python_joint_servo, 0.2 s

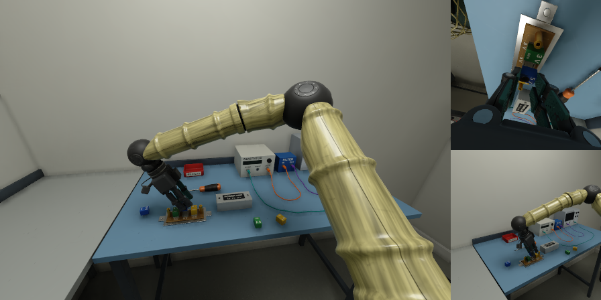R joints 125 10 65 100 117 97 -12, 641 45 74, -1 -47 -88, 100 -3 0, 28. Torso joints 457. Base. Camera 142 -17 482, 91 -17 -39, -18 -98 0
arm.servo_j([2.182, 0.180, 1.131, 1.751, 2.044, 1.686, -0.202])
arm.gripper.move(0.028)
torso.move(0.457)
base.move(0.000, 0.000, 0.000)

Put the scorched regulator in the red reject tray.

arm.servo_j([2.209, 0.185, 1.146, 1.728, 2.067, 1.720, -0.227])
arm.gripper.move(0.000)
